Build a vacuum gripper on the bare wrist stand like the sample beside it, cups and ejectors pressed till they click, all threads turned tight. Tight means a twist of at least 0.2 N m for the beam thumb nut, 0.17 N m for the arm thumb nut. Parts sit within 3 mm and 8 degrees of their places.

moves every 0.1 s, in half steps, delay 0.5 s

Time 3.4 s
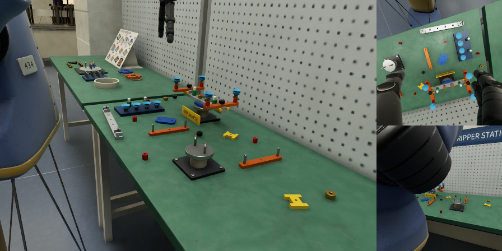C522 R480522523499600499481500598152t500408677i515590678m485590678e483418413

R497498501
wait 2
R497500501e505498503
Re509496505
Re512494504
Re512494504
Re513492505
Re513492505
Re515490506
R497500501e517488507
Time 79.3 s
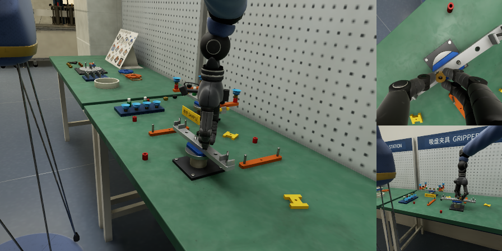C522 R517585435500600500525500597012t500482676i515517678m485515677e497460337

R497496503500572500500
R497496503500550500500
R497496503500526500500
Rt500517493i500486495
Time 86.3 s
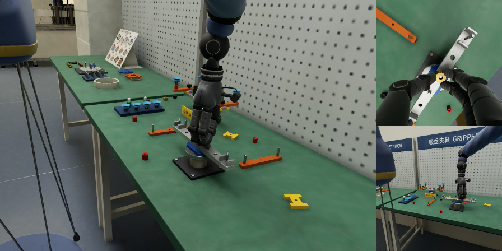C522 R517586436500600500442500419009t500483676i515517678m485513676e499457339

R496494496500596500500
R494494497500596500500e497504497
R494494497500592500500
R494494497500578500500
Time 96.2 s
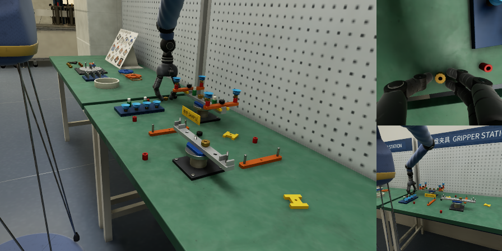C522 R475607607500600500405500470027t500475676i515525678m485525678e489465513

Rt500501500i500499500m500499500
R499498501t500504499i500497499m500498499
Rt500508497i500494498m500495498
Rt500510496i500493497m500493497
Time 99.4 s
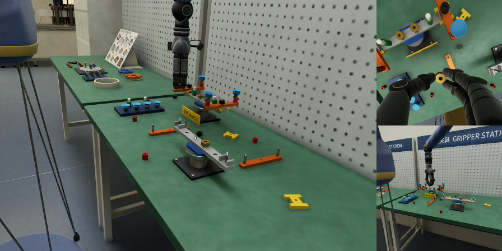C522 R494566518501600500509500400014t500481676i515517678m485518678e516412439

R523508382497448500500
R523508387497450500500e483520381
R521508394497454500500e481542369
R518510397497456500500e475552366
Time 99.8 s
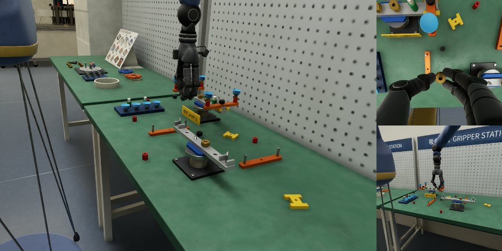C522 R500569491500600500548500412014t500481676i515517678m485518678e517409415

R515506414499462499500e472558378
R510504435499470499500e474566395
R504508463497482500500e486558436
R502514490e498542472
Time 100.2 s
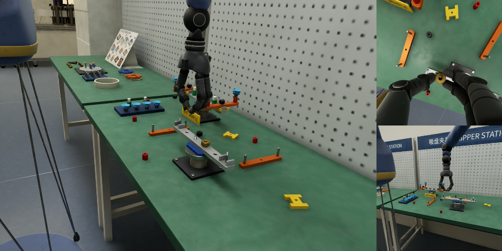C522 R506572465500600500578500437014t500481676i515517678m485518678e514411389

R498512504e503532489
R498508504e502526490
R497504500e498524483
Re496524482
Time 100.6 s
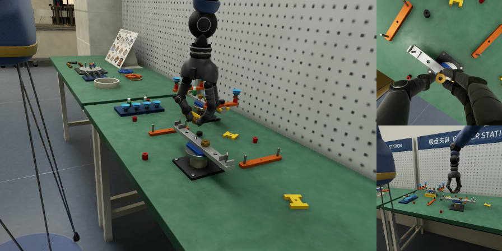C522 R509574448500600501591500459014t500481676i515517678m485518678e508423361

R497498500e496522482
Re498520486
Rm500492497
hold
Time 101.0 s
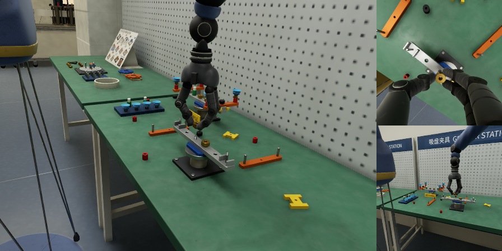C522 R509577448500600500592500460014t500481676i515517678m485518678e508430358

hold
hold
hold
R494510500499500499500e501526499
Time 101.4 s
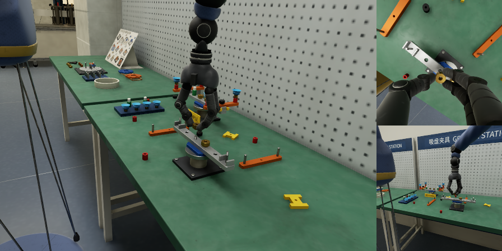C522 R509577447500600500592500460014t500481676i515517678m485518678e507435355

R494522500496500498500e507544504
R496524501e506544500
R497520503e502536496
R496514501e497530489
R496510498e496530490
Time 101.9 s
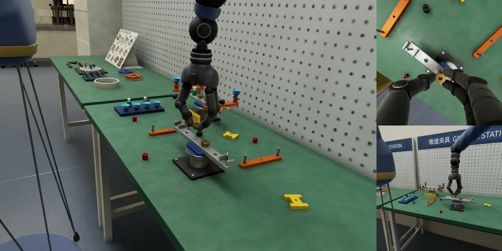C522 R509577447500600500592500460014t500481676i515517678m485518678e507435355

R497506500e496526490
R496504501e496524490
R496500501500508500500e496520490
R496500501500518500500e496520490
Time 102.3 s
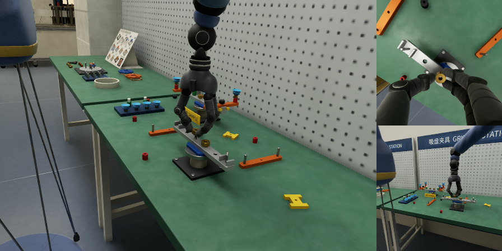C522 R509582447500600498592499460014t500481676i515517678m485518678e509443356

R497500503500538500500
R499500501500558500500
R499500501501578499500
R499500501501592499500
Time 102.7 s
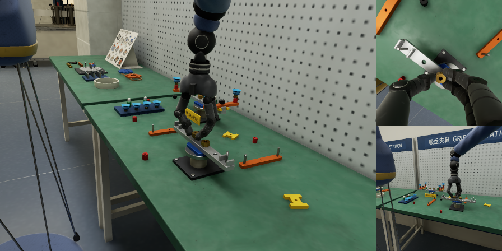C522 R509584447500600498592499460014t500481676i515517678m485519678e508447354

R499500501500598500500
R499500501500598500500
R497500500500598500500
R497500500501598499500
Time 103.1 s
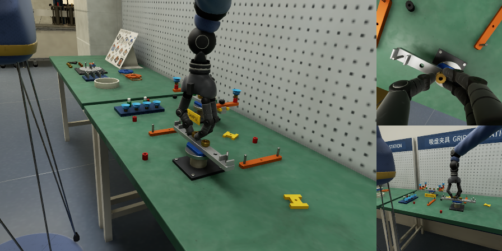C522 R509584447500600498578499437014t500481676i515517678m485519678e508450353

R497500500501600499500
R496500498501600501500
R496500498501598501500
R496500498500598500500
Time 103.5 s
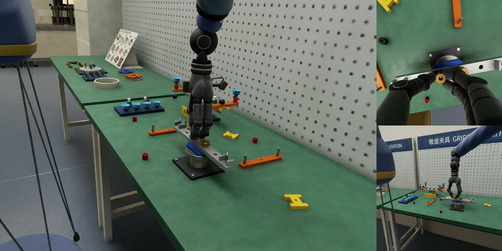C522 R510584448499600498518498402014t500481676i515517678m485518678e507454352

R496500498500600500500e500486497
R496498498500598500500i500494498
R494498500501596499500
R494500500501594499500e493508487
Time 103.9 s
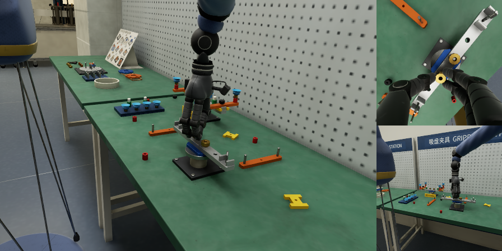C522 R510584447498600500446499416014t500481676i515517678m485518678e505457349

R493498498500594500500
R494498500501594501500e494506494
R494500500501590501500e497496494
R494498500500582500500
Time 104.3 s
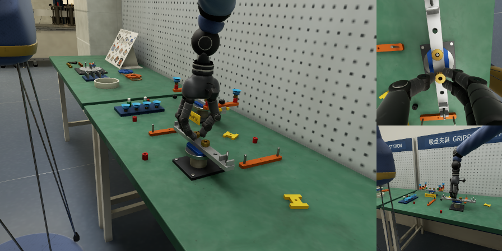C522 R510584447499600501403499474014t500481676i515516678m485518678e505456348

R494498500500578500500e499502496
R493500501501584499500
R493498501501590499500
R493498501501592501500e499504499
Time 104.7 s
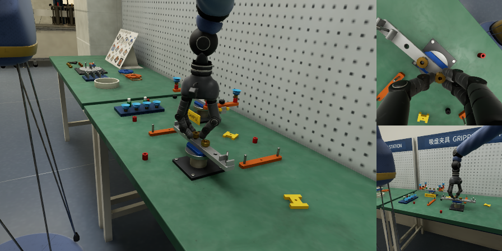C522 R510584446500600502410499543014t500480677i515516678m485517678e504457346

R493498501501594501500
R493498501500594500500
R494498503500594500500e501508501
R493498504500594500500
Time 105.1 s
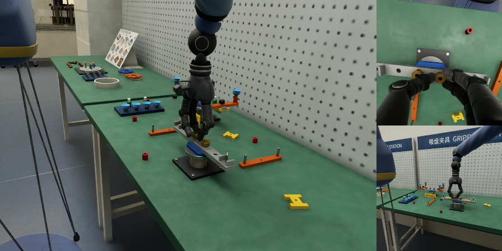C522 R510585446502600502453499588014t500480677i515516678m485517678e504457346

R493498504501594499500e501504504
R494498503501594499500e500506503
R496498504500588500500
R496498504500574500500
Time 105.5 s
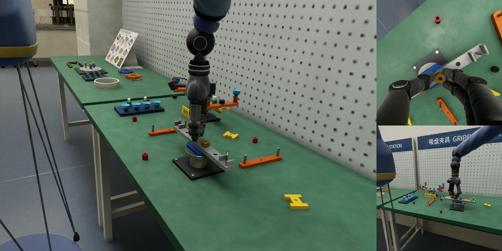C522 R509584446502600501521499598014t500481677i515516678m485518678e504458346

R496498504501554499500e499502496
R496498501501528499500
R496498501500508500500
hold
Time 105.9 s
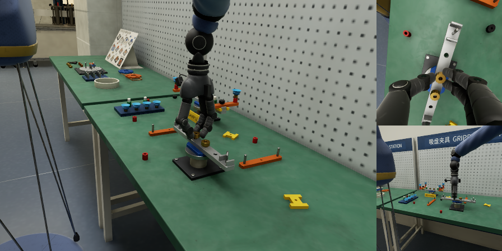C522 R509585446503600499580499560014t500481676i515517678m485518678e505459348

hold
R497498500501496501500t500506498i500496499m500494498
R497498500503492503500t500501500i500499500m500499500
R497496500503478503500t500499500i500501500m500501500
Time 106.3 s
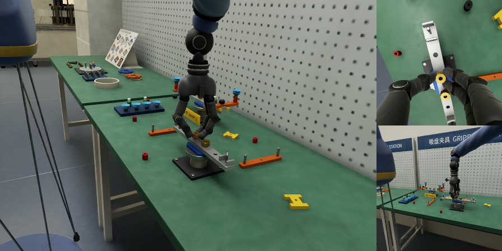C522 R509585447502600499597498523014t500481676i515517678m485518678e505460348

R499494499500462503500t500498500i500502500m500502500
R499492499499438501500t500496500i500503500m500504500
R500490500499416499500t500495500i500504500m500505500e499488496
R500490500500406500500i500504499m500503500e497488494
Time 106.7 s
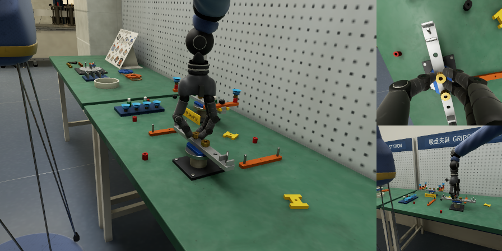C522 R509585447502600499597499524014t500481676i515517678m485519678e505460348

R500490500500404500500
R500492500499404499500
R500494500499404499500e499492499
R499498501499404501500
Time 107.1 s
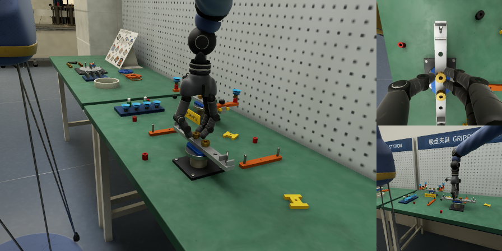C522 R509584446500600500586500551020t500479677i515521679m485521678e504460347

R499498501499406501500
R499498501499406499500e501496499
R499496501499404499500
R499496501500404500500e500492500
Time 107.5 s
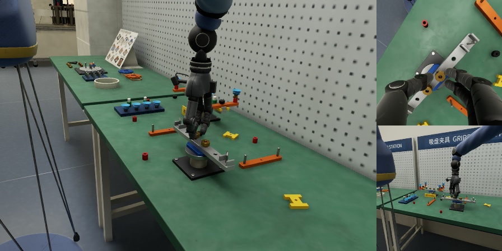C522 R510583446500600500531500595027t500475677i515524678m485524678e504458346

R499498501499406501500
R497496503500404500500
R497496503500404500500e499498499
R497496503499406499500
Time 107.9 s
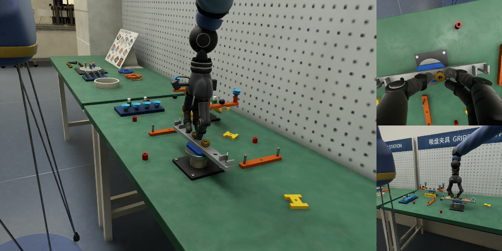C522 R510583446500600500460500592027t500475677i515524678m485524678e504456347

R498496504499406499500e501492501
R497498503500404500500
R496498501499404501500
R496496501499406499500e500494500
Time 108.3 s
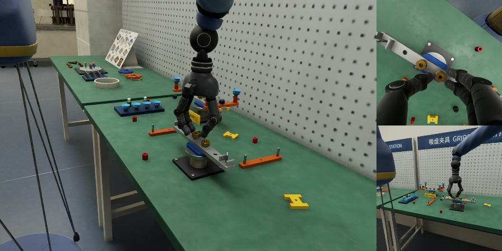C522 R510583446500600500409500542027t500475677i515524678m485524678e505455348

R497496503500404500500
R496496501500404500500
R496498501500406500500e499496499
R496498501499406499500
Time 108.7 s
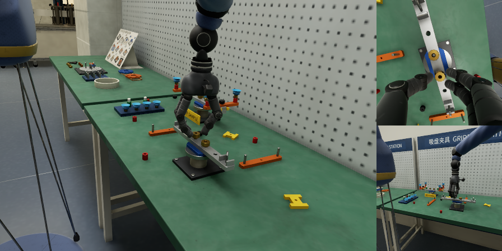C522 R510583447500600500404500471027t500475677i515524678m485524678e505453349

R496496501499404499500e500490500
R494496500499404501500
R496496501499404501500
R497500500500406500500e499494499
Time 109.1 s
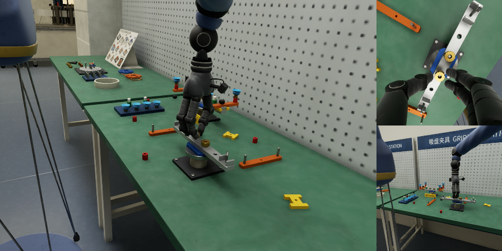C522 R510582447500600500447500415027t500475677i515524678m485524678e506452349

R496502498500404500500
R496502498500404500500
R497504500500410500500
R497504500499424499500e500500500
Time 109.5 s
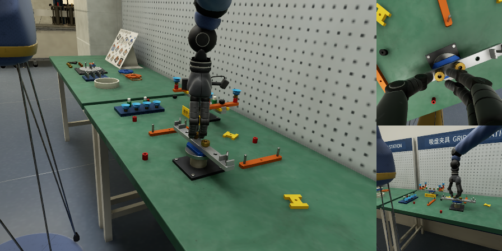C522 R509582447500600500517500401027t500475677i515524678m485524678e506450350

R497502500499442499500
R497498500500470500500
hold
R496498501500500500500
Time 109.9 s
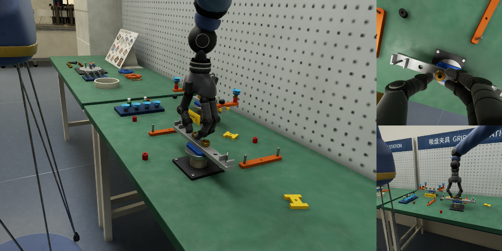C522 R509583447500600500578500437027t500475677i515524678m485524678e506449351

hold
hold
R499496501
hold
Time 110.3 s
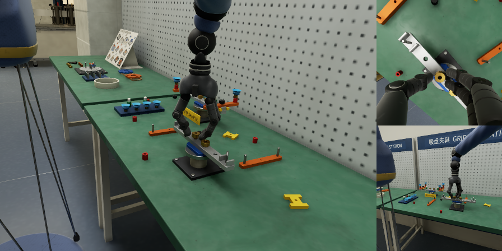C522 R509584447500600500597500476027t500475677i515524678m485524678e506449351

R497496503
hold
hold
Rt500501500m500499500
Rt500505500i500496500m500495500
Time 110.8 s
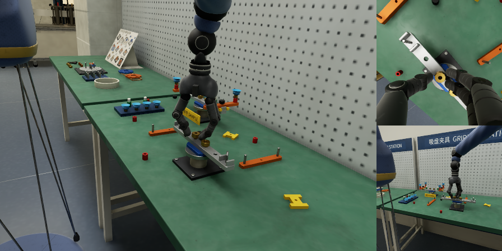C522 R509584447500600500597500476027t500475677i515524678m485524678e507449351

R496498501
Rt500505500i500496500m500495500
R496496501500502500500t500505500i500496500m500494500
Rt500501500i500496501m500494500
R497498500500504500500t500501499i500501500m500498499
R497498500500510500500t500508497i500495498m500494497
